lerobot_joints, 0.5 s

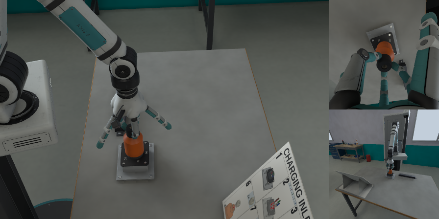R joints 15 5 141 0 34 -108, 379 -83 156, 1 0 -100, -6 100 0, 33, tips 0 -24 146, 107 -35 134, 15 20 147, -14 20 146, -105 -34 136. Torso joints 705. Base. Camera 262 -932 1035, 18 70 -69, 96 -28 -3
{"j1.pos": 14.7, "j2.pos": 4.9, "j3.pos": 141.1, "j4.pos": -0.1, "j5.pos": 33.6, "j6.pos": -107.9, "grip.pos": 21, "thumb_x.pos": 0.0, "thumb_y.pos": -23.6, "thumb_z.pos": 146.3, "index_x.pos": 106.8, "index_y.pos": -34.6, "index_z.pos": 134.5, "middle_x.pos": 14.5, "middle_y.pos": 20.5, "middle_z.pos": 146.6, "ring_x.pos": -14.4, "ring_y.pos": 19.9, "ring_z.pos": 146.3, "little_x.pos": -104.6, "little_y.pos": -34.2, "little_z.pos": 136.3, "t1.pos": 705.4, "forward.pos": 0.0, "left.pos": 0.0, "turn_left.pos": 0.0}

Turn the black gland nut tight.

{"j1.pos": 14.3, "j2.pos": 5.0, "j3.pos": 141.1, "j4.pos": -1.1, "j5.pos": 33.4, "j6.pos": -56.1, "grip.pos": 11, "thumb_x.pos": 0.0, "thumb_y.pos": -5.8, "thumb_z.pos": 136.2, "index_x.pos": 99.7, "index_y.pos": -32.2, "index_z.pos": 140.4, "middle_x.pos": 3.0, "middle_y.pos": 6.1, "middle_z.pos": 138.6, "ring_x.pos": -4.9, "ring_y.pos": 5.9, "ring_z.pos": 138.2, "little_x.pos": -92.4, "little_y.pos": -30.5, "little_z.pos": 143.6, "t1.pos": 705.5, "forward.pos": 0.0, "left.pos": 0.1, "turn_left.pos": 0.0}
